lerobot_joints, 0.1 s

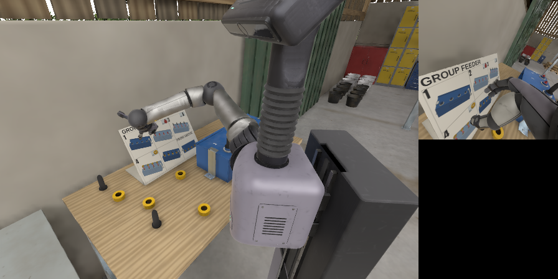R joints 131 62 38 97 62 93 -24, 510 -441 266, 43 -26 -86, -44 -90 4, 51, tips 12 7 104, 20 71 105, 5 71 105, -8 33 55. Torso joints 805. Base. Camera 150 349 713, 7 -86 -50, -100 -8 0
{"j1.pos": 131.5, "j2.pos": 61.6, "j3.pos": 38.1, "j4.pos": 97.4, "j5.pos": 61.6, "j6.pos": 93.0, "j7.pos": -23.7, "grip.pos": 63, "thumb_x.pos": 12.3, "thumb_y.pos": 7.4, "thumb_z.pos": 104.4, "index_x.pos": 19.7, "index_y.pos": 70.7, "index_z.pos": 105.4, "middle_x.pos": 4.9, "middle_y.pos": 70.6, "middle_z.pos": 104.8, "ring_x.pos": -8.3, "ring_y.pos": 33.5, "ring_z.pos": 55.4, "t1.pos": 805.5, "forward.pos": 0.0, "left.pos": 0.0, "turn_left.pos": 0.0}

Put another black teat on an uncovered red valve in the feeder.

{"j1.pos": 131.6, "j2.pos": 61.8, "j3.pos": 38.0, "j4.pos": 97.5, "j5.pos": 61.5, "j6.pos": 93.0, "j7.pos": -23.8, "grip.pos": 63, "thumb_x.pos": 12.4, "thumb_y.pos": 7.3, "thumb_z.pos": 104.4, "index_x.pos": 19.7, "index_y.pos": 70.9, "index_z.pos": 105.4, "middle_x.pos": 4.8, "middle_y.pos": 70.7, "middle_z.pos": 104.7, "ring_x.pos": -8.3, "ring_y.pos": 33.4, "ring_z.pos": 55.5, "t1.pos": 805.5, "forward.pos": 14.9, "left.pos": 2.5, "turn_left.pos": 5.6}
